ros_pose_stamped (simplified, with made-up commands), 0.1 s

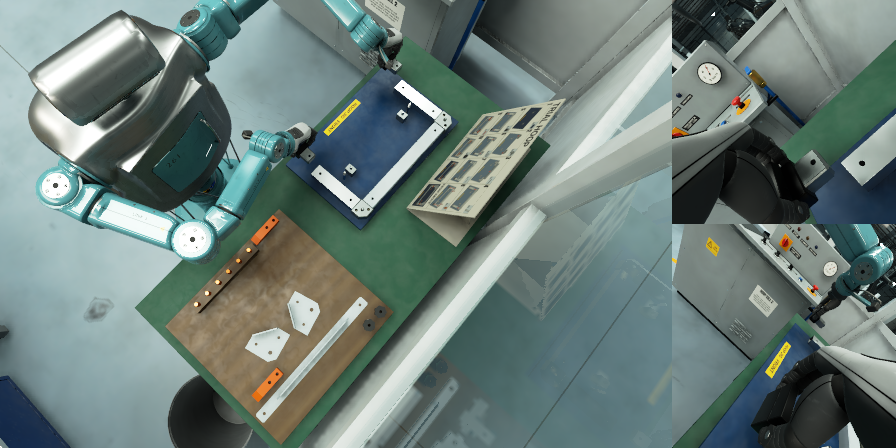R 360 209 120, 1 0 -100, 15 99 0, 40, tips 15 18 124, 21 73 125, 4 73 126. L 419 605 118, -1 0 -100, -14 -99 0, 40, tips 15 -19 124, 21 -74 126, 4 -74 125. Base. Camera 714 -141 1201, -12 19 -97, 84 55 0
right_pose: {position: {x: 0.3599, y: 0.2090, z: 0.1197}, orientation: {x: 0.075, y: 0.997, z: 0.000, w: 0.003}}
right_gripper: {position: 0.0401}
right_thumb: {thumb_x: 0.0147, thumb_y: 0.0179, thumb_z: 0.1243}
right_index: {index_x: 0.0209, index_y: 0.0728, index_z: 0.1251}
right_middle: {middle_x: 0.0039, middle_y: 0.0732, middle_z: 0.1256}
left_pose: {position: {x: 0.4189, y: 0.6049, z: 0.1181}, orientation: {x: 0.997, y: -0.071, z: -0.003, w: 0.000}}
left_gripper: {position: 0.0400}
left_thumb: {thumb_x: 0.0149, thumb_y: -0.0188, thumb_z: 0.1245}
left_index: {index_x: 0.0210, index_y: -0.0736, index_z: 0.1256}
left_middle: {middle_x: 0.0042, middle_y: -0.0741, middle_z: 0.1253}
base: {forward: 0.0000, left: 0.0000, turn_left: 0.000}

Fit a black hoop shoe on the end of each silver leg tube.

right_pose: {position: {x: 0.3595, y: 0.2078, z: 0.1168}, orientation: {x: 0.077, y: 0.997, z: 0.001, w: 0.003}}
right_gripper: {position: 0.0250}
right_thumb: {thumb_x: 0.0163, thumb_y: 0.0465, thumb_z: 0.1164}
right_index: {index_x: 0.0200, index_y: 0.0545, index_z: 0.1203}
right_middle: {middle_x: 0.0047, middle_y: 0.0619, middle_z: 0.1220}
left_pose: {position: {x: 0.4185, y: 0.6037, z: 0.1160}, orientation: {x: 0.998, y: -0.069, z: -0.003, w: 0.000}}
left_gripper: {position: 0.0255}
left_thumb: {thumb_x: 0.0177, thumb_y: -0.0479, thumb_z: 0.1164}
left_index: {index_x: 0.0200, index_y: -0.0554, index_z: 0.1203}
left_middle: {middle_x: 0.0039, middle_y: -0.0631, middle_z: 0.1225}
base: {forward: 0.0000, left: -0.0001, turn_left: 0.000}
